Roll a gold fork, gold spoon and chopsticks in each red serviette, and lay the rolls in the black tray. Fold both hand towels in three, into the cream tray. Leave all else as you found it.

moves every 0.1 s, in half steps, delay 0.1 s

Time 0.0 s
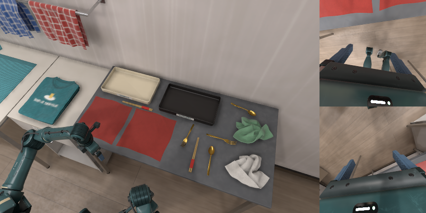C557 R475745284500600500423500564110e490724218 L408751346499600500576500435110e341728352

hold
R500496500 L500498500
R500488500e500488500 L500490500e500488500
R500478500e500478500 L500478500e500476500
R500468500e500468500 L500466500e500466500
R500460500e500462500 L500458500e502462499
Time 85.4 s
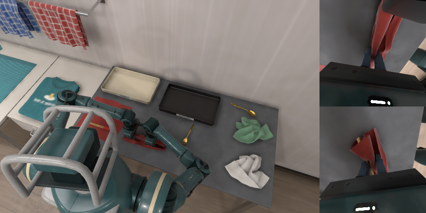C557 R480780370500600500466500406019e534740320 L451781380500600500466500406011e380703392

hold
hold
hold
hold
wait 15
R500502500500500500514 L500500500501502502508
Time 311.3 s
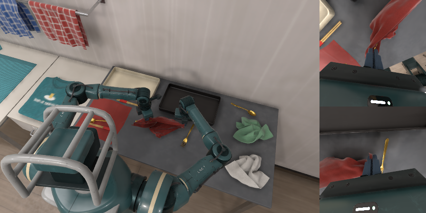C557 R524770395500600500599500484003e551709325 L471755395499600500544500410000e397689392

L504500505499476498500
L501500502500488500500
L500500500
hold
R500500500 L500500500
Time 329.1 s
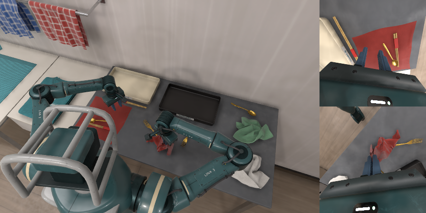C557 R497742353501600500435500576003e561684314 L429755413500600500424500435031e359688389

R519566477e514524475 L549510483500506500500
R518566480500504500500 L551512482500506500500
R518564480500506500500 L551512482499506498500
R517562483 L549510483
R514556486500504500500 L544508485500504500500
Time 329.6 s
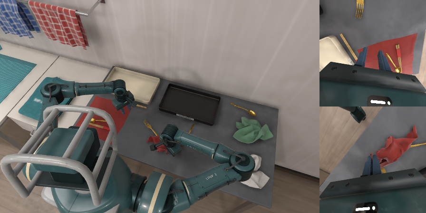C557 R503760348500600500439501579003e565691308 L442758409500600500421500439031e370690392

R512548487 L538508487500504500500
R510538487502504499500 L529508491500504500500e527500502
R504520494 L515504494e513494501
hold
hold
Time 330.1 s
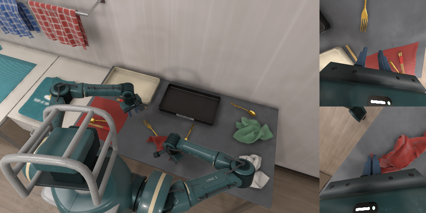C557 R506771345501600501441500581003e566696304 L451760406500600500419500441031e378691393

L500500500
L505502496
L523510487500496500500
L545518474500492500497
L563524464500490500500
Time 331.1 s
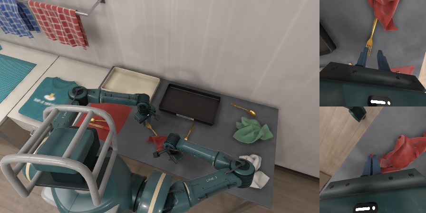C557 R505771345501600500441500581003e566696304 L473769393500600500426500433028e401698391

R500500500 L523530487499498498500e525514492
L512532493
L506532498
L505530496
L503526497
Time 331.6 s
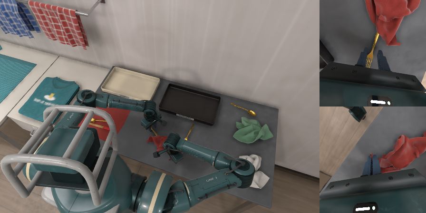C557 R505771345501600500441500581003e566697304 L478777390500600500427500432028e405701389

L502520499
L502512499
hold
hold
hold
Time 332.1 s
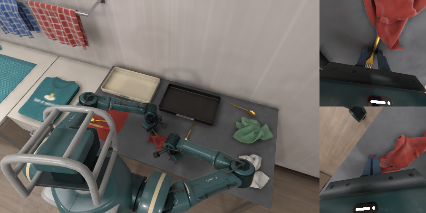C557 R505771345501600501441500581003e566697304 L479781390500600500427500432028e406704388

L498500501500500500472
hold
hold
hold
hold
hold
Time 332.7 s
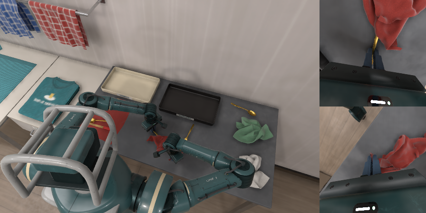C557 R505771345501600500441500581003e566697304 L478781390500600500427500432005e406704388

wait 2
R501504497 L491496510500498500500
R503510497 L479492519
R504512494 L472488522500498500500
R506512493 L471488520
R507510495 L469490519
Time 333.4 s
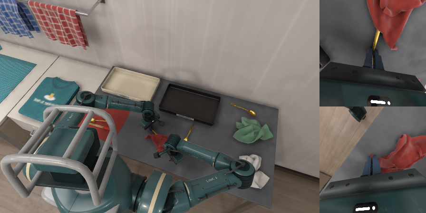C557 R506773344501600500441500581003e566698303 L474779394500600500428500431005e401703390

R507510495 L465492516
R507508495 L465492514
R507508495 L465492514500502500500
R507506497 L468494512
R506506498 L476496510e480488504
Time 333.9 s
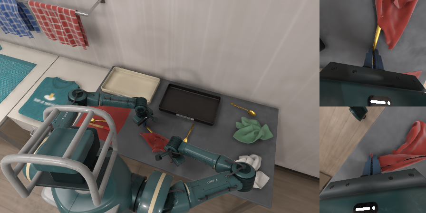C557 R508776343501600500441500581003e566698301 L465778397500600500427500431005e393701392

L487498505
hold
hold
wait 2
R501500497 L499500503
L496500506
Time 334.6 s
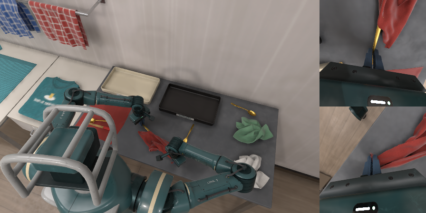C557 R509776342501600501441500581003e567698300 L462777399500600500427500431005e390700392

R501500497 L496500506
R501500497 L496500506
hold
hold
hold
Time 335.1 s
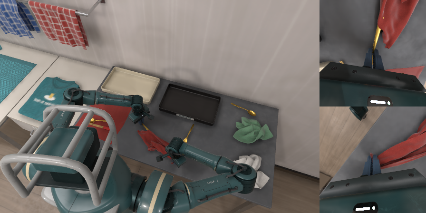C557 R509776342501600501441500581003e567698300 L461777400500600500427500431005e389700392

L496500501
R502500499 L495500504
L496500506
R501500497 L498498505
L497498503
hold
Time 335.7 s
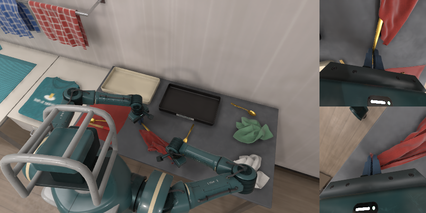C557 R509776342501600501441500581003e567698299 L460777401500600500427500431005e389700392

hold
hold
R502500499 L499500503
L497500503
R502500499 L495500504
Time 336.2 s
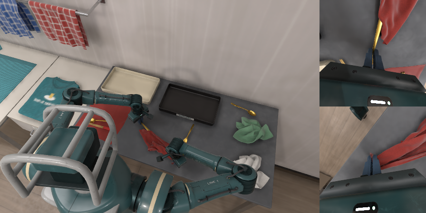C557 R509776341501600500441500581003e567698299 L460777401500600500427500431005e388700392

R501500497 L495500504
hold
hold
hold
L499500503
R502500499 L496500506
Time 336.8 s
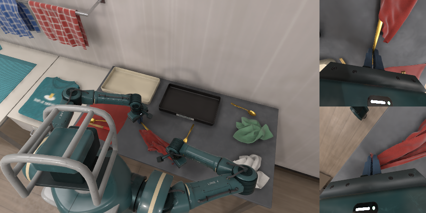C557 R509776341501600501441500581003e567698299 L459777402500600500427500431005e387700392

L494500507
R501500497 L496500506
hold
R502500499
hold
hold
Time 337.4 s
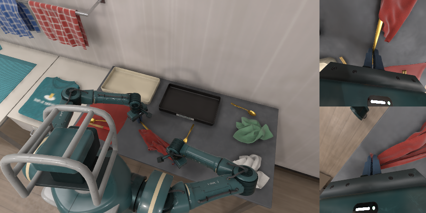C557 R510776341501600501441500581003e567698298 L458777403500600500427500431005e387700392

L497500503
R501500497 L495500504
L496500506
R501500497 L495500504
L497500503
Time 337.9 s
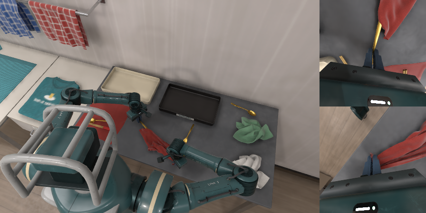C557 R510776340501600501441500581003e567698298 L457777404500600500427500431005e386700392

hold
hold
hold
L499498503
R502500499 L495498504
L496500506
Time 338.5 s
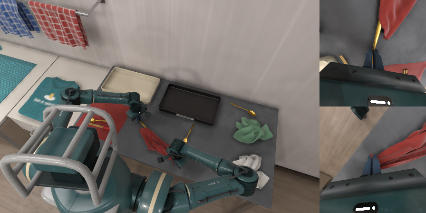C557 R510776340501600501441500581003e567698297 L457777405500600500427500431005e386700392

R501500497 L496500506
hold
hold
hold
R502500499 L497500503
L495500504
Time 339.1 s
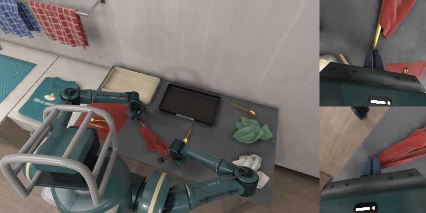C557 R510776340501600501441500581003e568698297 L456777406500600500427500431005e385700392

R501498497 L496500506
L496500506
R502500499
hold
hold
hold
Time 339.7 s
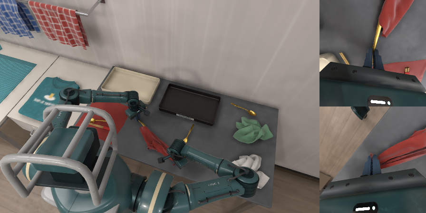C557 R511776340501600501441500581003e568698296 L455777407500600500427500431005e385700392

R501500497 L497500503
L496500506
R501500497 L494500507
R501500497 L495500504
hold
hold
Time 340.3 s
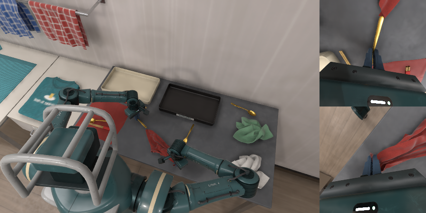C557 R511776339501600500441500581003e568698296 L454777408500600500427500431005e384700392

hold
R502500499 L499498503
L496498506
R501500497 L496500506
L495500504
hold
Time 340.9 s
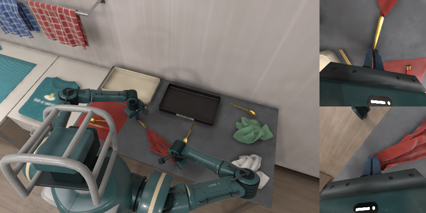C557 R511776339501600501441500581003e568698295 L454777409500600500427500431005e383700392

hold
hold
R502500499 L499500503
L498500505
R501500497 L496500506
L496500506
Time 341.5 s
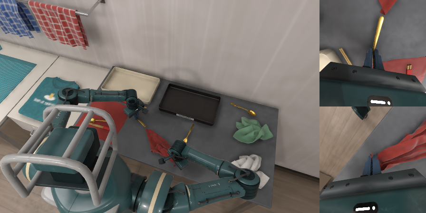C557 R512776338501600501441500581003e568697295 L453777410500600500427500431005e383700392

L497500503
hold
hold
L473496502500488500500
L443492507500474500500
L425490510500468500500e434484496
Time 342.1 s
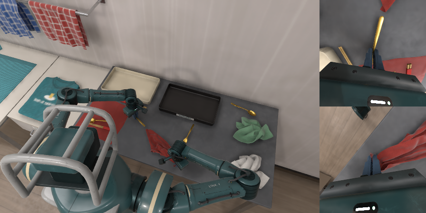C557 R512776338501600501441500581003e568697295 L448777411500600500432500427005e377699392

L419492508500468500500
L419492508500470500500
L419496508500472500500
L420504505498474501500
L424516504498476501500
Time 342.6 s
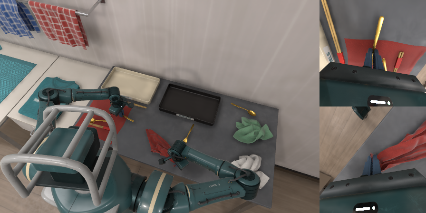C557 R512776338501600501441500581003e568698295 L426775413501600501455501411005e357697388

L434522502500482500500
L448522499501486502500
L468516495
L486512492
L494508491500500500500
